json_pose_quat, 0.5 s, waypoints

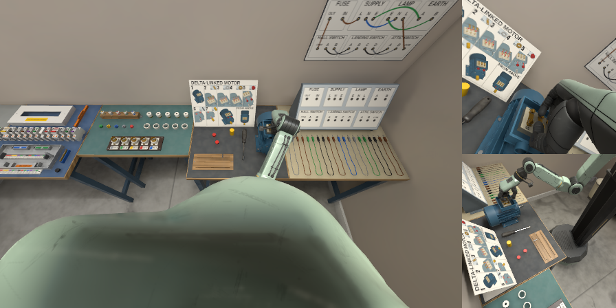R 693 -24 202, 15 0 -99, 97 18 15, 3, tips 22 40 129, 24 73 131, 8 52 89, -13 48 79. Base. Camera 92 20 914, 46 15 -88, 31 -95 0
{"arm": {"position": [0.693, -0.024, 0.202], "rotation": [0.058, 0.640, 0.765, 0.050], "gripper": 0.003, "thumb": [0.022, 0.040, 0.129], "index": [0.024, 0.073, 0.131], "middle": [0.008, 0.052, 0.089], "ring": [-0.013, 0.048, 0.079]}, "base": [0.000, 0.000, 0.000]}

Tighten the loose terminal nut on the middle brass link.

{"arm": {"position": [0.700, -0.037, 0.202], "rotation": [0.022, 0.403, 0.914, 0.031], "index": [0.024, 0.073, 0.130], "middle": [0.008, 0.052, 0.088], "ring": [-0.013, 0.049, 0.079]}}
